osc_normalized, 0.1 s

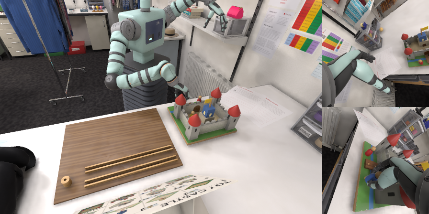R 455 -252 1025, 0 -1 -100, 91 41 -1, 19, tips 13 22 104, 18 54 105, 4 54 105. L 468 -5 1355, 0 0 -100, -100 0 0, 81, tips 13 10 103, 18 -89 104, 3 -90 105. Base. Camera 755 -908 1567, -42 63 -65, 82 58 4

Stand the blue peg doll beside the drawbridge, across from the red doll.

[0.012, 0.004, -0.024, 0.000, 0.000, 0.000, 0.89, 0.000, 0.000, 0.000, 0.000, 0.000, 0.000, 0.000, 0.000, 0.000, -0.002, 0.001, 0.001, 0.000, 0.000, 0.000, -1.00, 0.000, 0.000, 0.000, 0.000, 0.000, 0.000, 0.000, 0.000, 0.000, 0.000, 0.000, 0.000]
